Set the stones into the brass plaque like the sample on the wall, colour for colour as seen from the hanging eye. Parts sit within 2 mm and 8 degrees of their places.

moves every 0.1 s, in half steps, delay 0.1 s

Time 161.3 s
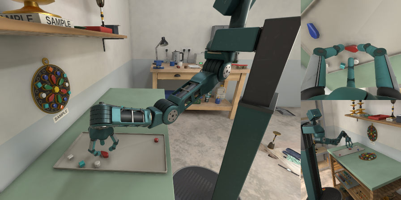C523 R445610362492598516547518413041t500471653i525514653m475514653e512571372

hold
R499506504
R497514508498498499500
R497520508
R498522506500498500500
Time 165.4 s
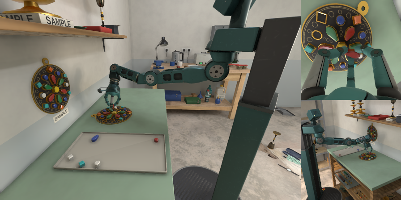C523 R430605460480598506493493599024t500482651i518510652m481511652e501553447

R525516533471596486500
R518514529473588491500
R514510521477576494500
R510508514482556498500
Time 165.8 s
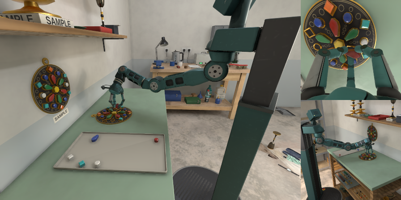C523 R436608467489599494557511582024t500482651i518510652m481511652e507566453

R506510508487536500500
R503512503494518500500
R500512500
R500510500
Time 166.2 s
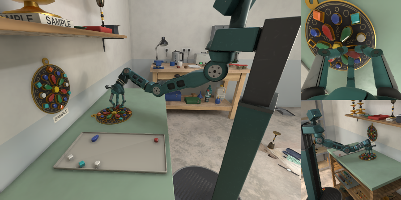C523 R437610468487599489574517565024t500482651i518510652m481511652e512574454

R500506500
hold
hold
hold
R501508496500494500500
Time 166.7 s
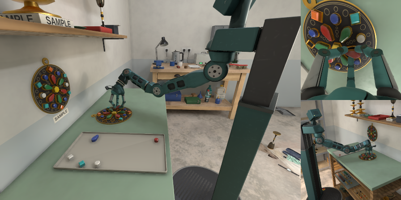C523 R437611468487599489574517565024t500482651i518510652m481511652e512574454

R504516495500490500500
R503518497
R500516500
R499514502
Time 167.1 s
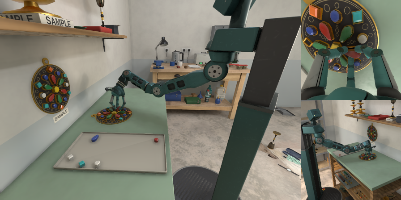C523 R437614467488599488571517568024t500482651i518510652m481511652e512574454

R500508500
Rt500498500i497498498m503498498
R500504500t500493501i503502500m499501499
Rt500490502i507504501m495503500
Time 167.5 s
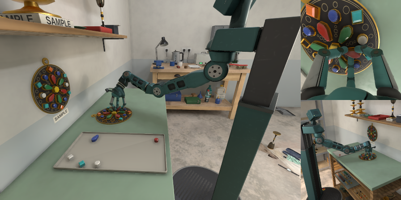C523 R437616468488599489571517568024t500482651i517510652m481511652e512575454

Ri508504502
Ri508505502m496503501
Ri508505502m498501501
Rt500499500i504502501
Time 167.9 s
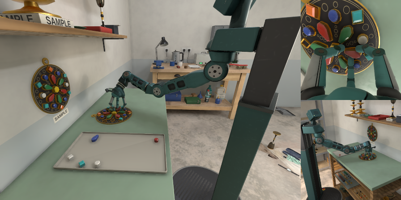C523 R437616467488599489571517568037t500472653i522513652m476514652e512575453

R500500500i501500500
hold
hold
R501486498500498500500
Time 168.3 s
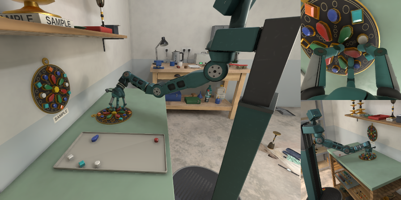C523 R437616468488599488571517568041t500472653i525514652m475514653e512575453

R501474492t500502500i498499500m503499500
R501468473497496501500t500503499i496498499m505497498
R502472450497494503500t500506498i493496497m508495497
R504480419495492503500t500501500i499500500m502499500
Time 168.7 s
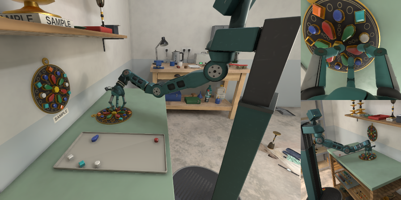C523 R437612465488598488570518569037t500473652i524514652m477513653e512575453

R503488396493490502500t500503499i497498499m503498499
R504492379492486504500t500498501i502501501m496502501
R504496373492484506500i502501501
R506498369492486506500m497502501
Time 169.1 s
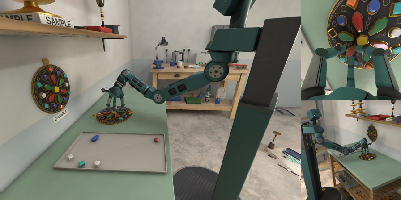C523 R438608444486598483564522574030t500476651i520512651m481511651e512583443

R506498369492486504500
R506500369492486504500
R506500369490486505500
R505498371490484505500
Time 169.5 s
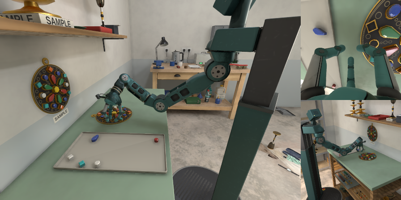C523 R439608416485596476555528579035t500474652i522513652m478513652e513590430

R505498371492484506500
R505500371492486506500
R506500369490486505500
R504498368490486505500
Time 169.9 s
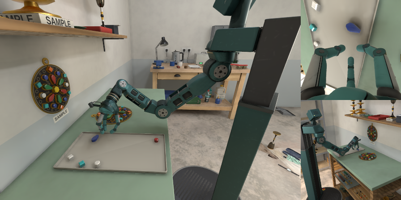C523 R440608387484594469544535582035t500474652i523513652m478513652e514593418

R504498373492486504500
R504498386494486504500
R503500402494488504500
R503504427494492504500
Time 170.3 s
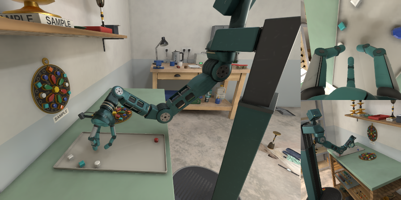C523 R441607360485591462534541585035t500474652i523513652m478513652e514592406

R503506453495496503500
R501508477
R500508494
hold
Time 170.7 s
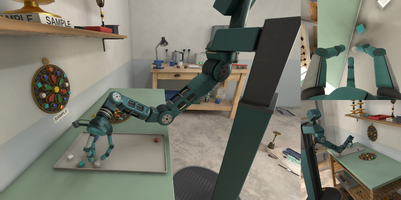C523 R441609349485590459530544585035t500474652i523513652m478513652e514591401

R499502502
hold
hold
R499506496500504500500
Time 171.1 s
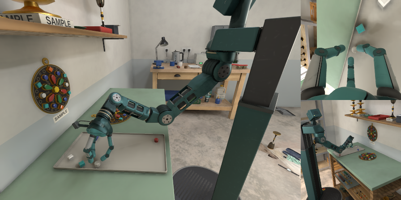C523 R441609349485590459530544585035t500474652i523513652m478513652e514591401

R496514492500508500500
R497520491500508500500
R498522493500506500500
R499520496
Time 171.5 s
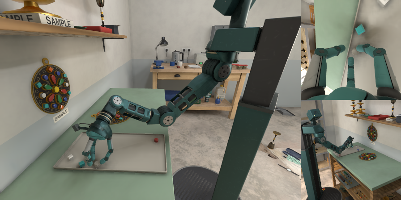C523 R441613347483590459535544583035t500474652i523513652m478513652e516593400

R499514497t500502500i498499500m502499500
R500510500t500504500i496498500m504498500
Rt500504500
Rt500504500i496498500m504498500
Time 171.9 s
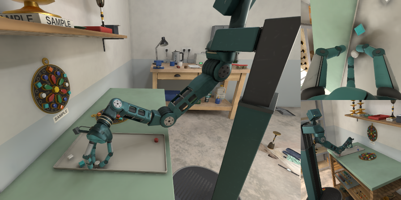C523 R440616347483590460535544583030t500477652i520512652m480512652e517594400

Rt500502500i498499500m501499500
Rt500503499i496498498m504498498
R500500500t500504498i494496497m506496497
Rt500504498
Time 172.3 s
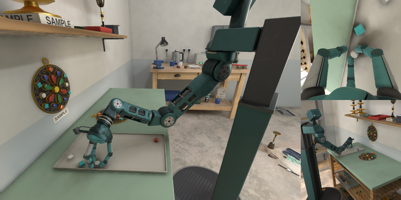C523 R440616347483590460535544583024t500480652i518510652m482510652e517594400

Rt500503499i494497498m506497498
hold
hold
R499486502500502500500
R500472506
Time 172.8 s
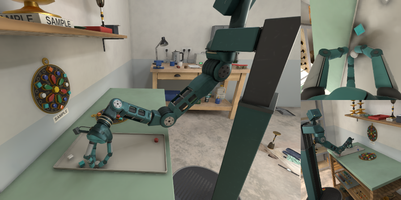C523 R440615347483590460535544583020t500484650i517510652m483510652e517594400

R499466523500506500500
R498468544500510500500
R497476573500518500500
R495486597500526500500
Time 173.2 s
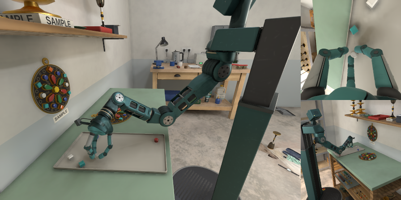C523 R440608353480590461540544580020t500484650i517510652m483510652e516594402

R493494616500530500500
R493498624500532500500
R491500628500532500500
R491502628500532500500
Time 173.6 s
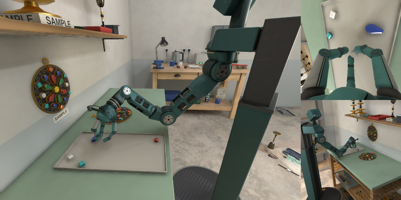C523 R438607379472590466557544569020t500484650i517510652m483510652e520598411

R491502630500534500500
R491502628501534498500
R491500628503532499500
R492500626502532501500
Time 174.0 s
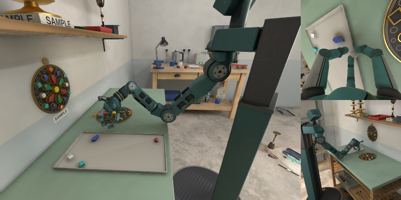C523 R436608407465590473572544553020t500484650i517510652m483510652e523601422

R492500613502530501500
R494504595500526500500
R496506570500518500500
R498508546502512501500
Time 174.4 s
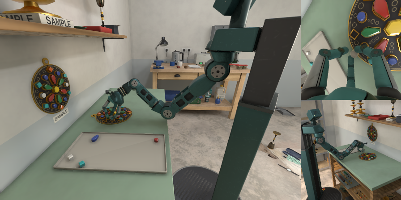C523 R434608430460590481582544537020t500484650i517510652m483510652e524601430

R497510520
R500514506
R500510500
R500506500
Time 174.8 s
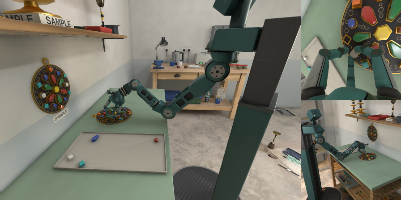C523 R434611434459590483583544535020t500484650i517510652m483510652e526601432

hold
hold
hold
R500506500500502500500
R500514500
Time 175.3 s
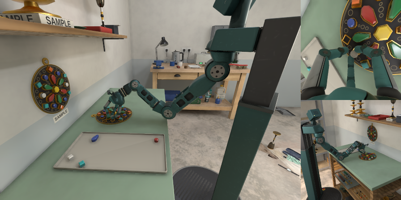C523 R434611434459590483583544535020t500484650i517510652m483510652e526601432

R503518499
R501516498
R500512500
R500508500
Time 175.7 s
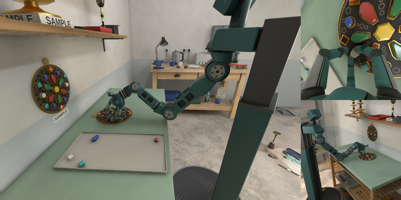C523 R434615434459590484583544534020t500484650i517510652m483510652e527603431

Rt500498501i497498499m503498499
Rt500493502i502501500m498501500
R500504500t500491502i505503501m495503501
Rt500492501i506503501m495503501
Ri506504501m495503500
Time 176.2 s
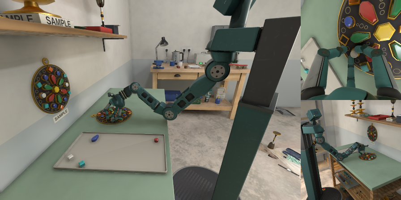C523 R434615434459590484583544534026t500478652i518510651m481511652e528603431

Ri507504502m498501500
Ri507504502
Ri501501500
hold
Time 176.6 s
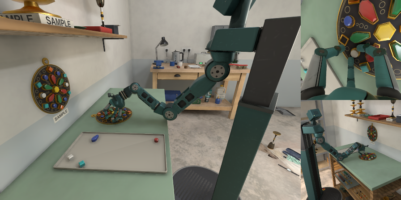C523 R434616434459590484583544534036t500474652i523513652m477513652e528603431

hold
R500486500i499499500
R500472494t500501500m501500500
R497468476500496500500t500503499i496498499m504498499
R496470456500492500500t500501500i499499500m501500500
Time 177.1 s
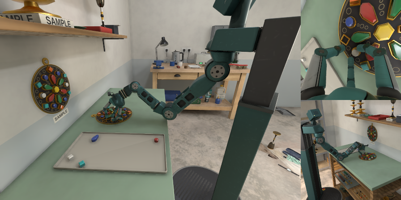C523 R434613434459590484583544534036t500474652i523513652m477513652e527602431

R492478428500486500500t500503499i496498499m504498499
R490486404498480499500t500499501i501500501m499501501
R487494386499476497500
R486498377500476500500
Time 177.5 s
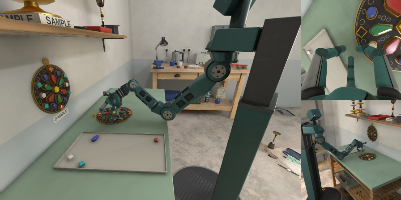C523 R433608419461590480579544542030t500477652i520512652m480511652e523600427

R487500374500476500500
R487500374500476500500
R487498375500474500500
R487498375498474499500
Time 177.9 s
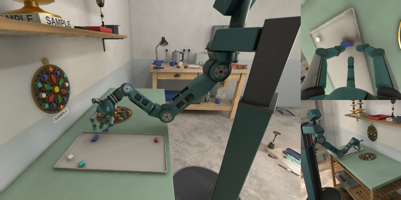C523 R430608392466590473571543556033t500475653i521512653m478512653e519598416

R487498375498476499500
R488500378500476500500
R488500391499478502500
R490500408497482501500
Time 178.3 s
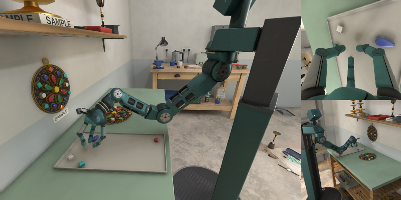C523 R427608365472590468560543568033t500475653i521512653m478512653e513591405

R495502433497488501500
R496504456500492500500
R496508480
R500508494
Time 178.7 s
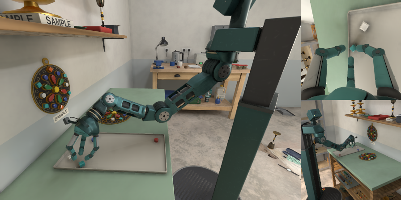C523 R426608349475590465552543574033t500475653i521512653m478512653e510585398

R502506501
hold
R499500502
hold
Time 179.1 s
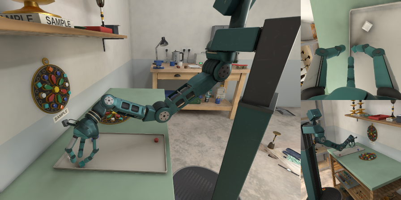C523 R426610349476590464552543574033t500475653i521512653m478512653e510585398

hold
R497506497499500502500
R494514494
R494522494
R494522494
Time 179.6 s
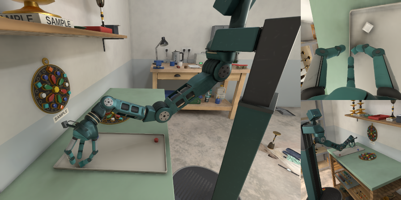C523 R425612348475590464552544574033t500475653i521512653m478512653e510585397

R497518497
R499514497t500503500i497498500m503498500
R500510500t500506500i495497500m505497500
hold
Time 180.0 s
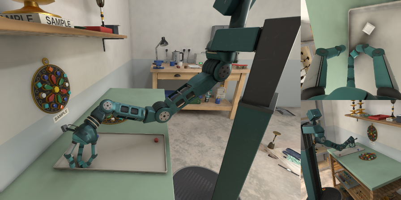C523 R424615347475590464552544574031t500476653i520512653m480512653e510585397

Rt500502499i498499499m502499499
Rt500505498i494496497m506496497
Rt500505497i492496496m508496496
Rt500505498i493496497
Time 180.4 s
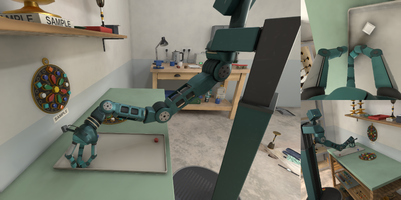C523 R424616347475590464552544574021t500482651i516509652m483510652e510585397

hold
Rt500501500
R500490500
R501478503
R501466504
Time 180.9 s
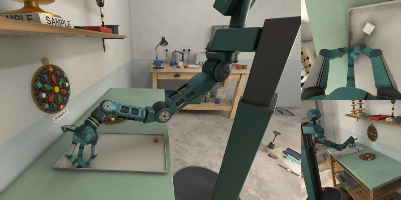C523 R424615347475590464552544574018t500486650i516509652m484509652e510585397

R502464513
R505472535
R508484559500502500500
R508494570
